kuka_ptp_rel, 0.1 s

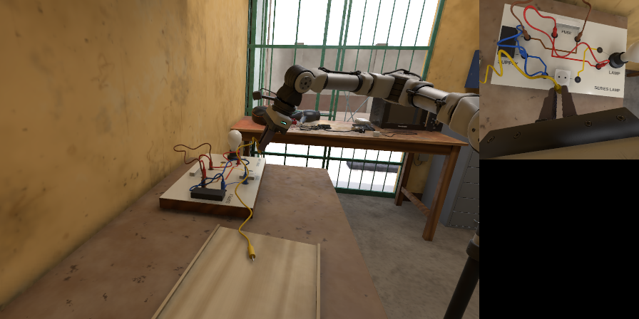R joints 75 99 -84 113 84 -73 13, 763 -140 154, 43 -1 -90, 42 -88 21, 11. Torso joints 595. Base. Camera 610 628 360, 27 -91 -31, -96 -29 3

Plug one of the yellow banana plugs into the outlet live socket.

PTP_REL {A1 1.36, A2 -1.44, A3 -0.09, A4 -1.29, A5 -0.82, A6 2.69, A7 0.49}
GRIP(0.0)
SET_torso({t1 1.0})
